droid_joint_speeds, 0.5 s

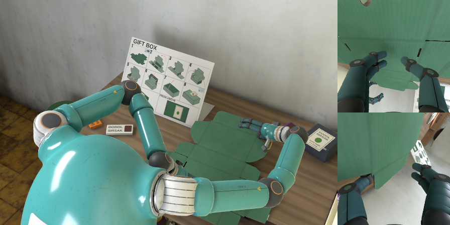R joints 71 54 -27 55 119 -72 -111, 672 -232 858, 26 84 -47, -42 54 73, 80, tips 0 -49 146, 12 48 146, -12 48 147. L joints 115 14 -94 119 46 -89 42, 357 -125 797, 54 -19 -82, 11 98 -15, 30, tips 0 24 145, 12 -23 147, -12 -23 147. Torso joints 395. Base. Camera -581 -607 2032, 65 39 -65, 52 -86 0

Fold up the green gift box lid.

[0.00, 0.00, 0.00, 0.00, 0.00, 0.00, 0.00, 0.37, 0.000, 0.000, 0.000, 0.000, 0.000, 0.000, 0.000, 0.000, 0.000, -0.06, 0.00, -0.40, -0.05, -0.80, -0.03, 0.14, 0.76, 0.000, 0.000, 0.000, 0.000, 0.000, 0.000, 0.000, 0.000, 0.000, 0.000, 0.000, 0.000, 0.000]
